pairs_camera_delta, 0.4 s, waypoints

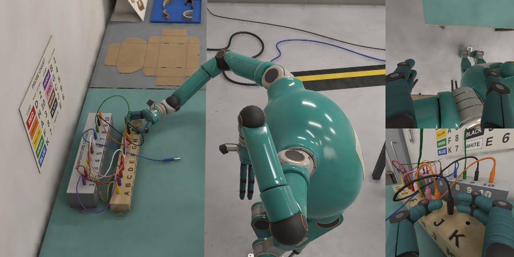R -265 -4 2001, -76 45 -47, -65 -53 54, 23, tips 0 -21 129, 12 20 131, -12 19 131. L 159 143 1451, 0 72 69, 4 -69 72, 126, tips 0 75 145, 12 -74 147, -12 -74 147. Base. Camera 1449, 0 -73 -69

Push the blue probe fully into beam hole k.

R: position x=+56 y=-66 z=-5 rotation rx=+10.0 ry=+7.0 rz=-5.7 grip=-1 thumb thumb_x=+0 thumb_y=+0 thumb_z=+0 index index_x=+0 index_y=+0 index_z=+0 middle middle_x=+0 middle_y=-1 middle_z=+0 | L: position x=+0 y=+0 z=+0 | base forward=+0 left=+0 turn_left=+0.0
